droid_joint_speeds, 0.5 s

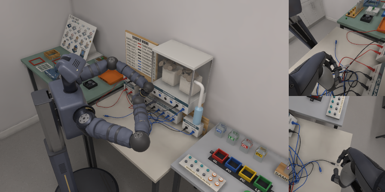R joints 112 63 -106 132 -88 83 -16, 414 -201 1030, 18 60 -78, 0 -79 -61, 9, tips 18 30 106, 18 64 108, 7 43 74, -10 40 66, -22 39 60. L joints 101 3 -114 72 -70 102 57, 527 75 969, 38 33 -86, 91 -30 29, 1, tips 18 -35 106, 19 -57 108, 7 -45 62, -10 -43 55, -22 -42 50. Torso joints 703. Base. Camera -143 -1208 2133, 39 69 -61, 88 -48 1

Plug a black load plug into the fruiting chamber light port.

[0.00, 0.00, 0.00, 0.00, 0.00, 0.00, 0.00, 0.90, 0.000, 0.000, 0.000, 0.000, 0.000, 0.000, 0.000, 0.000, 0.000, 0.000, 0.000, 0.000, 0.000, 0.000, 0.000, -0.11, -0.13, 0.09, -0.23, -0.56, 0.36, -1.24, 1.00, 0.004, -0.021, -0.020, 0.005, 0.018, -0.021, 0.000, 0.000, 0.000, 0.000, 0.000, 0.000, 0.000, 0.000, 0.000, 0.001, 0.000, 0.000, 0.000]
